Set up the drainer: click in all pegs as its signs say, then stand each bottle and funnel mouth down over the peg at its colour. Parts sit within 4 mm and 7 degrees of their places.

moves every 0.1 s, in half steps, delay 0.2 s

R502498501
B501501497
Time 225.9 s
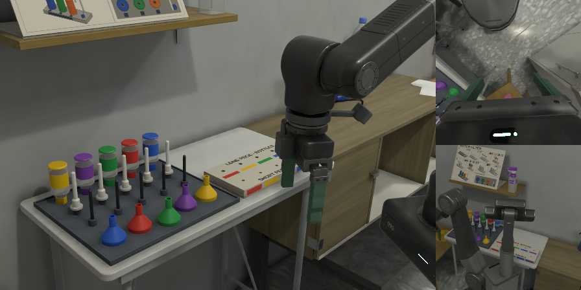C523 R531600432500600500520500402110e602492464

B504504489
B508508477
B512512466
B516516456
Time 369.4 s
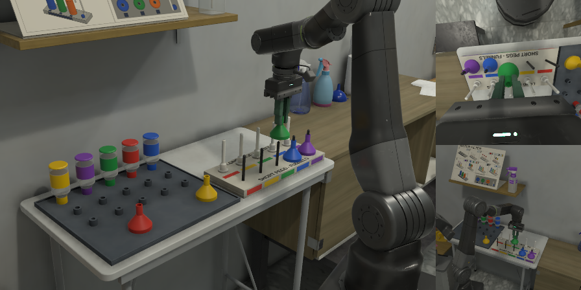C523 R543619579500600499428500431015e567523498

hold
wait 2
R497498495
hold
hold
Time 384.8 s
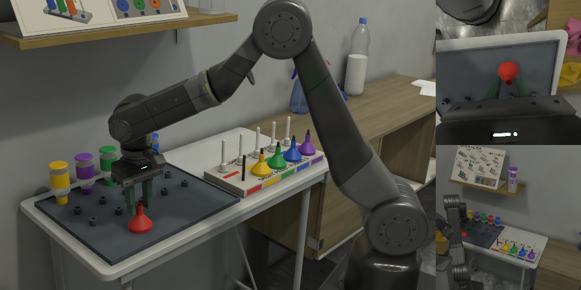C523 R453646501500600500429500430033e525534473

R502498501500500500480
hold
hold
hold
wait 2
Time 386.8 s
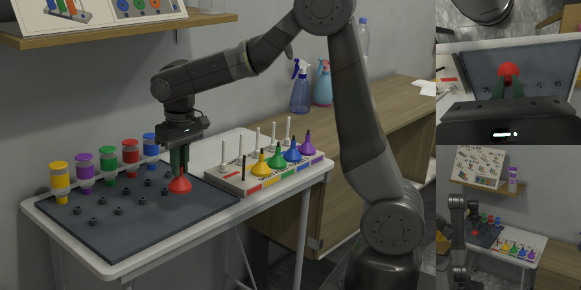C523 R477630521500600499429499430015e544525478

R576472563501502498500
R576472563
R576472563
R576474563
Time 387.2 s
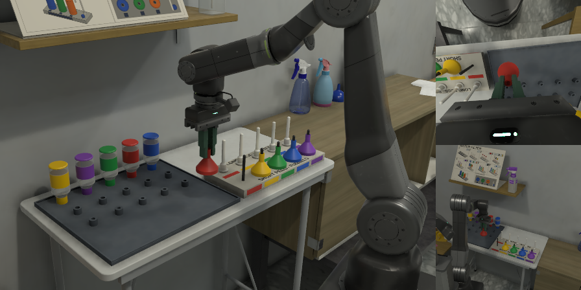C523 R494624535500600499428500431015e554522481

R574476562
R569480559
R556492546
R538502532502502501500
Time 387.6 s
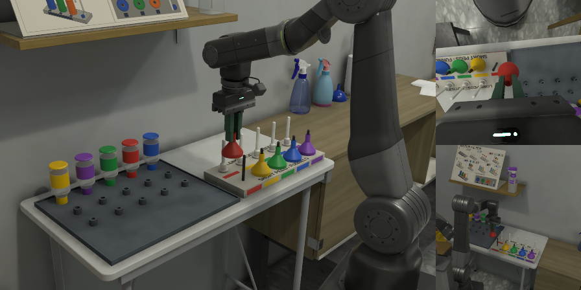C523 R510619549500600499428500431015e561520483

R518504514
hold
R503500499
hold
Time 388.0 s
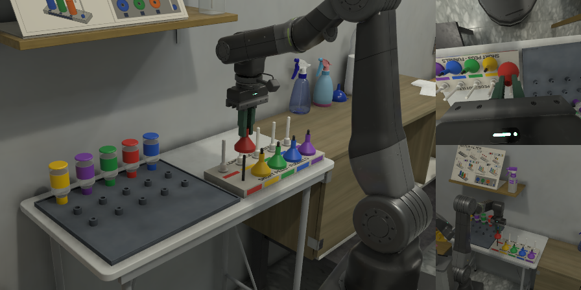C523 R517619555500600500427500431015e563520485

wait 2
R499498497
hold
R499500497
hold
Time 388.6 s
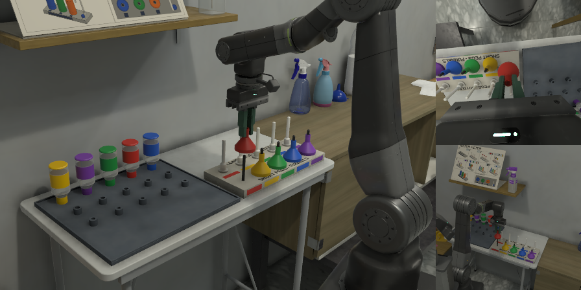C523 R517619555500600500427500431015e563520485

hold
hold
R501518498
R501538498
R501552498
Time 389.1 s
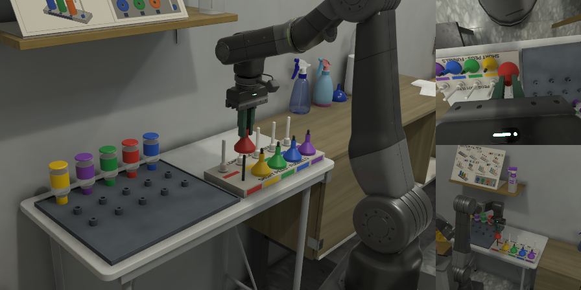C523 R516619555500600500427500431015e563520485

R501556498
R501556498
R501552498
R500546500
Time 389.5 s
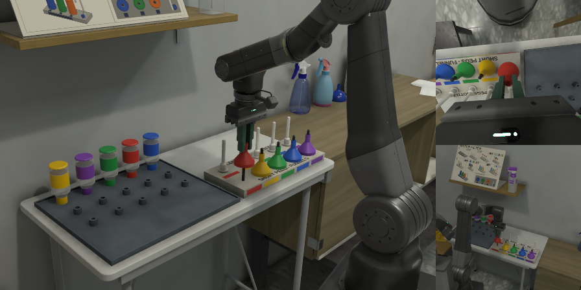C523 R516631554500600500427500431015e560522489

R502540501
R503528499
R501516498
R501506498
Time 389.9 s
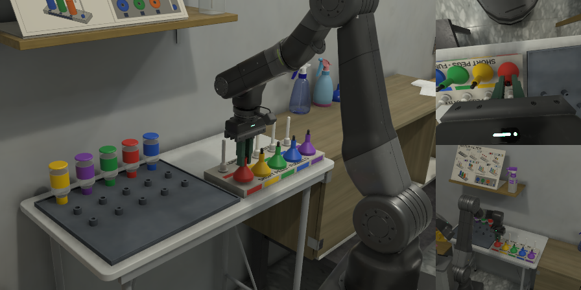C523 R517641555500600500427500431015e555524493

hold
hold
R501500498500500500518
hold
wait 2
